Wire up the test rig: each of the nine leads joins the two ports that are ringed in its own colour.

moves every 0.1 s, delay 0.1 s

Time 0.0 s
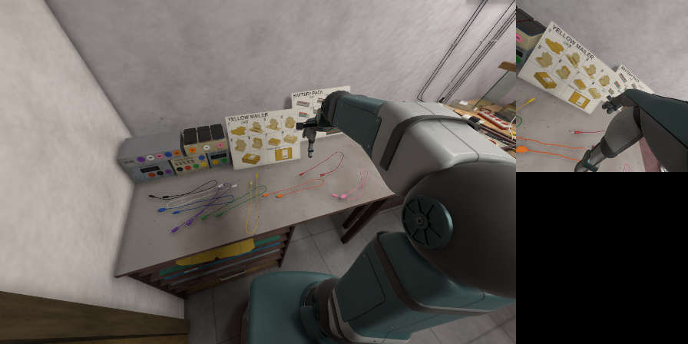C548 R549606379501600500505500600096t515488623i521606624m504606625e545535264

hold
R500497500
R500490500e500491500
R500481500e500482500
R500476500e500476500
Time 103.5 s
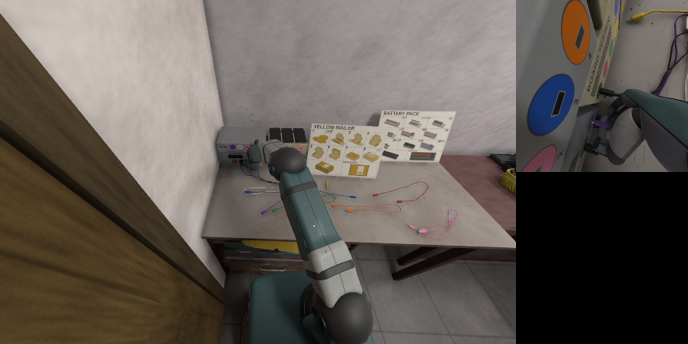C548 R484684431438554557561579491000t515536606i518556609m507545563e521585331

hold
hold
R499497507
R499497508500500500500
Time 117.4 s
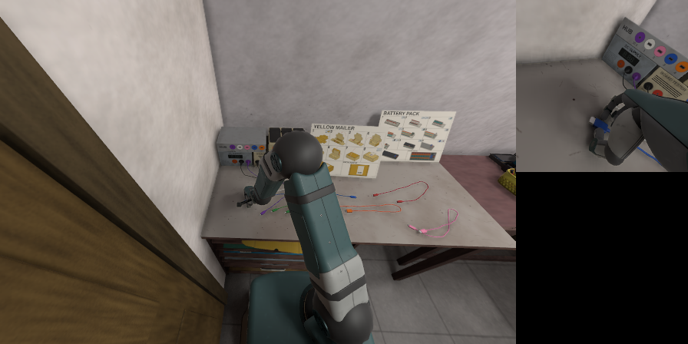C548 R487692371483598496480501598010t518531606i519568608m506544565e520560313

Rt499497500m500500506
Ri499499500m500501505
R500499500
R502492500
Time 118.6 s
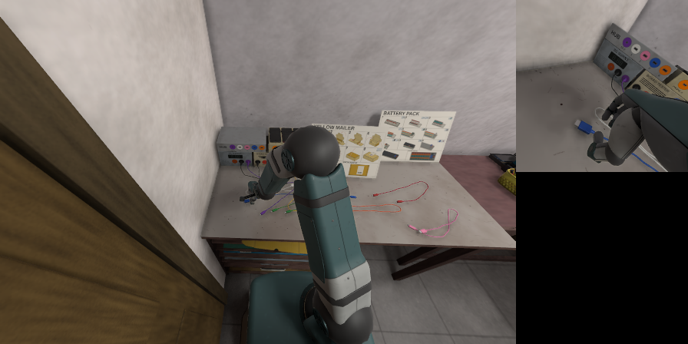C548 R492684372483599497484500599014t517527606i517568608m506544574e524554308

R515495504501501498500t501504498i501496498m500500499
R530491507502501496500t501503500i501497500m500500501
R542489510502501494500t501506498i501495498m500500499
R551488513502501492500t500500501i500500501m500500501
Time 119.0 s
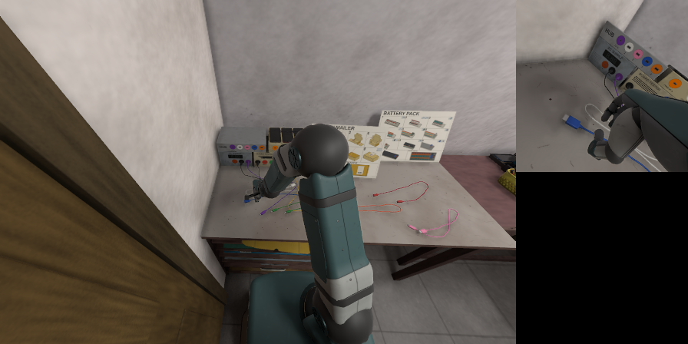C548 R500681374487599499485499599009t518530606i518564607m506544574e527553307

R556489515502500491500t500503499i500496499m500500499
R559493516502499489500t499498501i499502501m500500501
R559497515502499489500t500498501
R559502515501500490500t500498501
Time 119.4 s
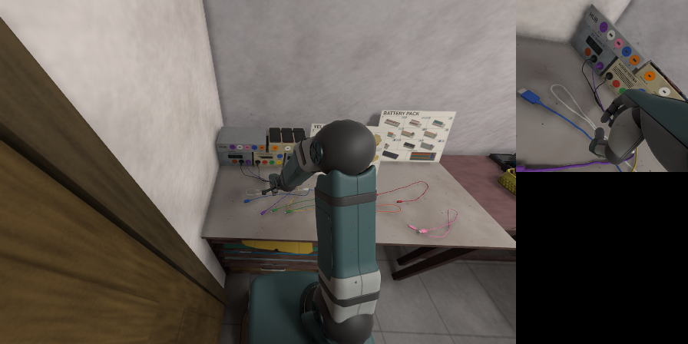C548 R519678379498600501484498599005t518532605i518561607m507543574e536550306

R560505515501501491500
R561507515501503492500
R560508514501505494500
R558508513500506495500
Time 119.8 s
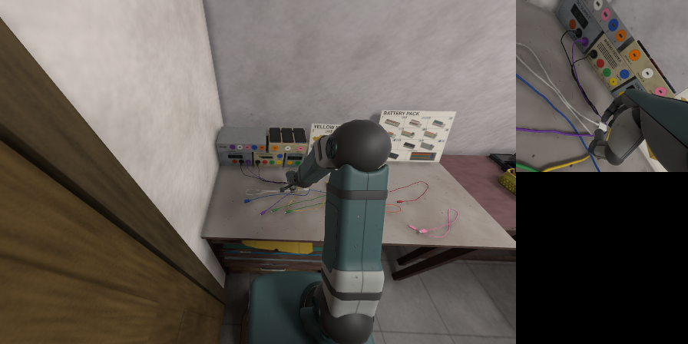C548 R543680385511599503486499599008t518530606i518564607m507544575e545552309

R553508511500506496500
R541506508500505497500
R527504505501503498500
R514502502
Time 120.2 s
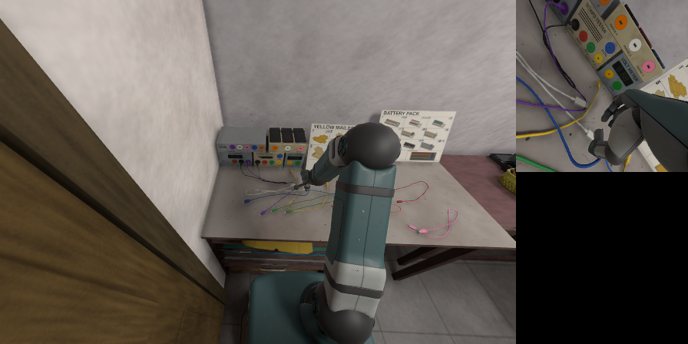C548 R564683389516599501494500600008t518530606i518564608m507544575e553556313

hold
R502499500500500500500
hold
R500500500
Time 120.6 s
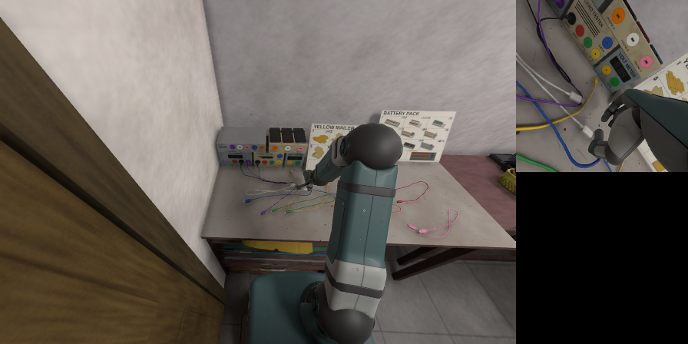C548 R567683390517598502495499600008t518530606i518564608m507544575e555557313

hold
R500502500t500497500i500503500
R501509500
R501517500i500502500
R501522499
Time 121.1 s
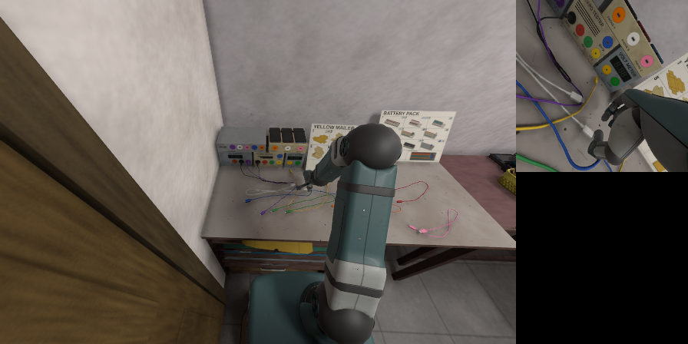C548 R567684390517598502495499600011t518528606i518566608m507544575e555558314

R500522500501500500500t500505500i500495500
R500516500
R501508500i500495500
Ri501495500
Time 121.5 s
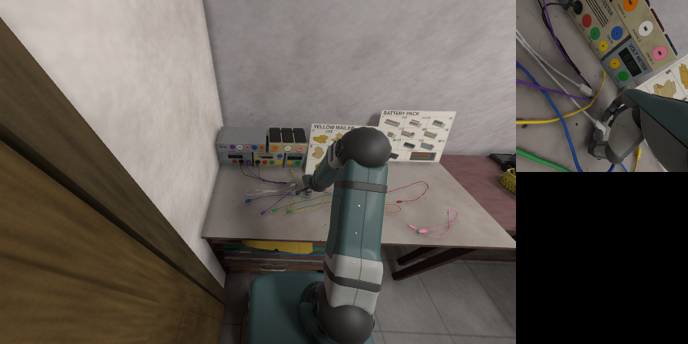C548 R567693390517598502495499600007t518531606i518563608m507544575e556563319

hold
R501502500t500501500i501496501
Rt500502500i500496501
R501502499t500501499i500498499m500500499
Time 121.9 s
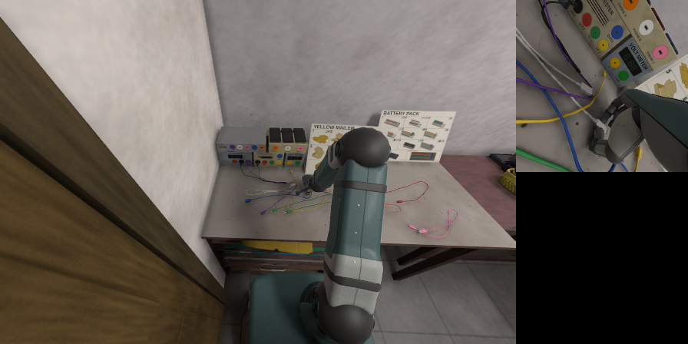C548 R567693390518598503495498600003t518533606i519559607m507544575e556563320

R501502499499501500500t501510495i501491495m500500497
R502502499t502517491i503485491
Rt502519490i503483490m500500497
Ri504483490m500500497
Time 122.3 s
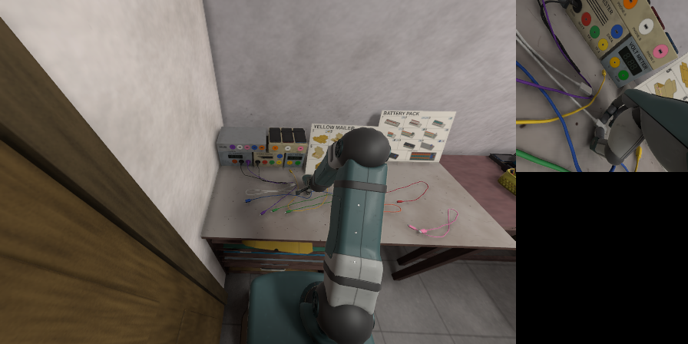C548 R568693390517598502496498600002t518534606i519558607m507544572e556563320

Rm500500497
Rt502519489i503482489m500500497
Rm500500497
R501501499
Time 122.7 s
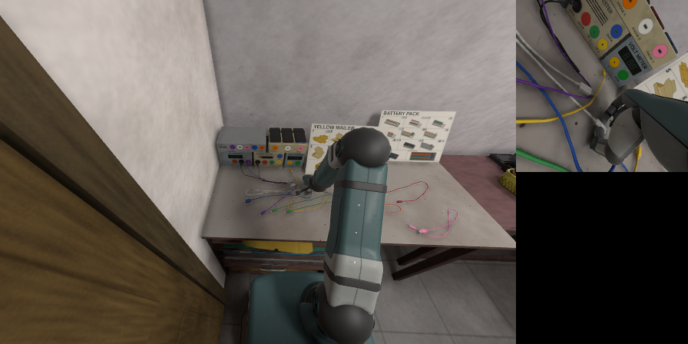C548 R568693390517598502496498600001t518534606i518557608m507544569e556563320

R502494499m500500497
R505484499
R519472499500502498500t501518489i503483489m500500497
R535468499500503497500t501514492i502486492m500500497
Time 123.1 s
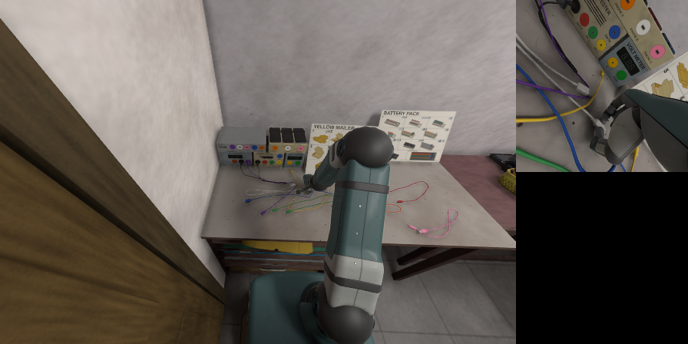C548 R569690390517598502496499600001t518534607i519557608m507544565e556561317

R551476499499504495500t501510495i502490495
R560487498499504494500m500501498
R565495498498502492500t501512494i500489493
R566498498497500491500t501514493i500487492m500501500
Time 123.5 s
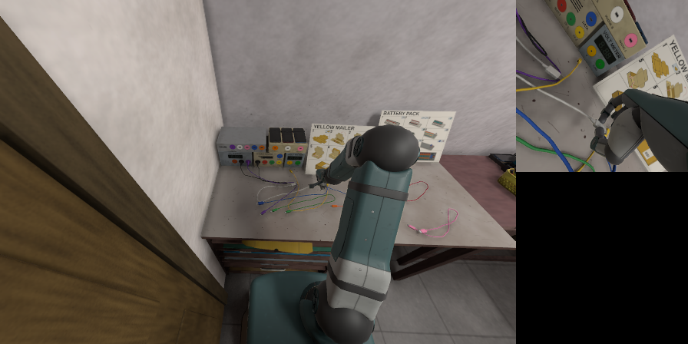C548 R587680389523597500501500600001t518534607i521557609m507544562e562557312

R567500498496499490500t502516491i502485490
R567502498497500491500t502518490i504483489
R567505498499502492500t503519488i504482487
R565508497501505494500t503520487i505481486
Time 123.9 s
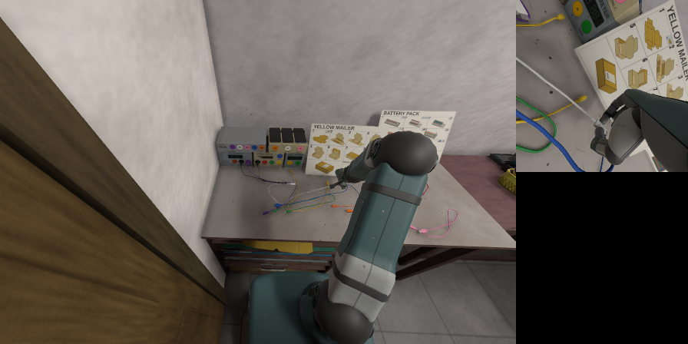C548 R613680389535593496501504600002t517534607i518557609m507545562e573561312

R561516497503507495500
R554522498503507497500
R536524499503505498500
R518521499
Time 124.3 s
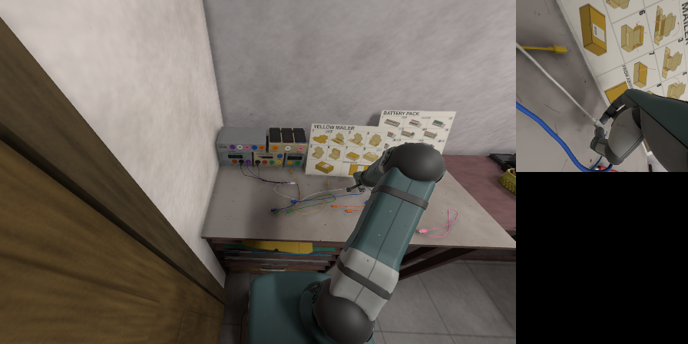C548 R638686388541591495509502600002t518534607i518557609m507545562e584570314

R505512499
R501504499t502517490i504484489
R500501499500500500500t501513493i503488493m500501499
Rt500510494i502490494
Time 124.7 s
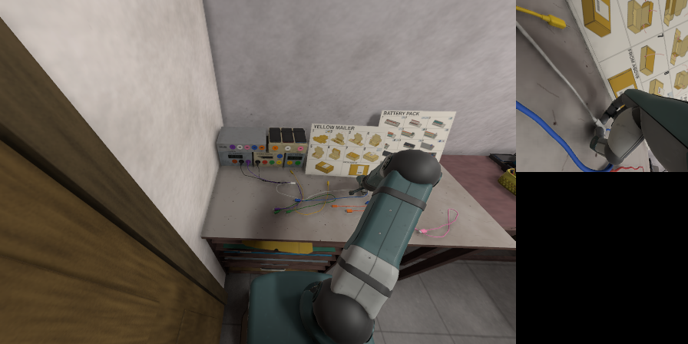C548 R643691388542591495512500599002t518534607i518557609m507545562e587575315

Rt500510495
Rt500509495m500499501
Rt501504498i500497497m500499505
Rt501498500i500505499m500499507
